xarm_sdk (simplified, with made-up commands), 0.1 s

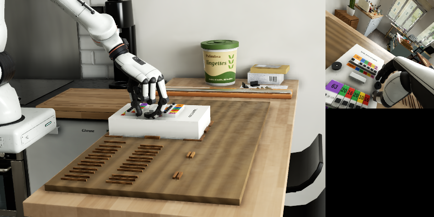R 572 35 102, -1 0 -100, 99 -16 -1, 37, tips 21 37 177, 33 95 178, 8 96 178, -14 57 94, -31 56 85. Base. Camera 1033 -1577 544, -24 94 -25, 97 24 -4
arm.set_servo_cartesian([572.4, 35.0, 102.2, -179.2, 0.0, 80.6])
arm.set_gripper_position(230)
arm.move_thumb(21.2, 37.3, 176.8)
arm.move_index(33.4, 95.1, 178.0)
arm.move_middle(8.4, 95.8, 177.6)
arm.move_ring(-14.1, 57.1, 93.6)
arm.move_little(-30.5, 55.8, 84.6)
base.move(0.0, 0.0, 0.0)

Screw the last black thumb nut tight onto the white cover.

arm.set_servo_cartesian([572.4, 33.9, 102.6, -179.9, -0.3, 86.6])
arm.set_gripper_position(229)
arm.move_thumb(20.8, 37.2, 176.8)
arm.move_index(33.2, 95.7, 178.0)
arm.move_middle(8.4, 95.8, 177.7)
arm.move_ring(-14.1, 57.3, 93.6)
arm.move_little(-30.3, 55.7, 84.6)
base.move(0.1, -0.1, 0.0)
